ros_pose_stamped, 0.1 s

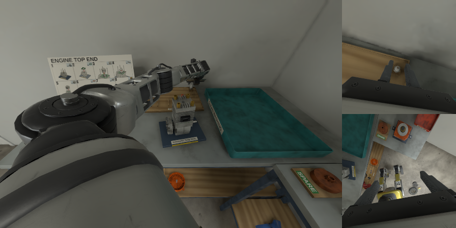R 346 -208 421, 0 0 -100, 0 -100 0, 110. L 646 563 76, 36 60 -72, 85 -52 0, 31. Base. Head 53 42. Camera 90 67 443, 45 59 -67, 80 -60 0
right_pose: {position: {x: 0.3458, y: -0.2083, z: 0.4213}, orientation: {x: -1.000, y: 0.000, z: -0.001, w: 0.000}}
right_gripper: {position: 0.1100}
left_pose: {position: {x: 0.6462, y: 0.5626, z: 0.0761}, orientation: {x: -0.808, y: -0.454, z: -0.327, w: 0.185}}
left_gripper: {position: 0.0311}
base: {forward: 0.0000, left: 0.0000, turn_left: 0.000}
head: {pan: 0.924, tilt: 0.734}

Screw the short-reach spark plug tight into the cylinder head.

right_pose: {position: {x: 0.3459, y: -0.2083, z: 0.4211}, orientation: {x: -1.000, y: 0.000, z: 0.000, w: 0.000}}
left_pose: {position: {x: 0.6463, y: 0.5626, z: 0.0561}, orientation: {x: -0.806, y: -0.457, z: -0.327, w: 0.185}}
base: {forward: -0.0001, left: 0.0000, turn_left: 0.000}
